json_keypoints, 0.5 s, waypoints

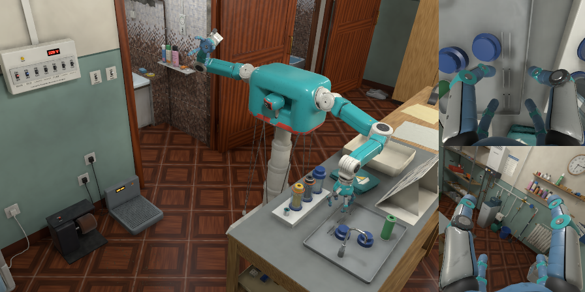R 413 -292 1446, 90 44 -7, 39 -86 -33, 126, tips 0 -73 123, 72 0 123, 0 72 123, -72 0 123. L 385 589 947, -1 -1 -100, 75 -67 0, 67, tips 0 40 123, 40 0 123, 0 -40 123, -40 0 123. Base. Camera 1658 1071 1996, -61 -60 -52, -71 71 2
{"right": {"points": [305.7, -344.2, 1454.6, 384.4, -228.8, 1470.3, 442.1, -354.2, 1422.2], "thumb": [0.0, -72.6, 123.2], "index": [72.4, 0.0, 123.3], "middle": [0.0, 72.4, 123.3], "ring": [-72.4, 0.0, 123.3]}, "left": {"points": [385.9, 590.0, 1067.1, 417.4, 560.3, 947.0, 352.3, 618.3, 947.3], "thumb": [0.0, 40.3, 122.9], "index": [40.4, 0.0, 123.1], "middle": [0.0, -40.3, 122.9], "ring": [-40.1, 0.0, 122.8]}, "base": [0.0, 0.0, 0.000]}

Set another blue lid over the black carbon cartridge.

{"right": {"middle": [0.0, 72.3, 123.3]}, "left": {"points": [422.6, 643.3, 1030.6, 466.5, 642.1, 910.6, 378.8, 643.4, 910.5], "thumb": [0.0, 39.8, 122.9], "index": [40.8, 0.0, 123.2], "middle": [0.0, -40.6, 123.0], "ring": [-40.3, 0.0, 122.8]}, "base": [0.1, 0.0, 0.000]}
